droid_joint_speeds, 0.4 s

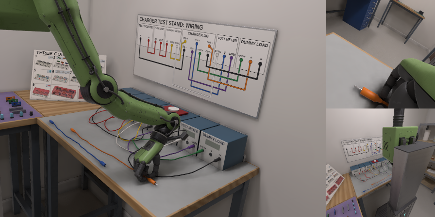R joints 17 14 52 -107 168, 341 -349 -4, -3 -11 -99, -100 -9 4, 6, tips 17 31 106, 18 63 108, 6 43 74, -10 40 66. Torso joints 920. Base. Camera -204 -1004 536, 63 71 -31, 77 -63 11

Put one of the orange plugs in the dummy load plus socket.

[0.01, 0.00, -0.03, 0.02, 0.00, 0.95, 0.000, 0.006, 0.001, 0.001, -0.007, 0.002, 0.000, 0.000, 0.000, 0.000, 0.000, 0.000, 0.000, 0.000, 0.000, 0.000]
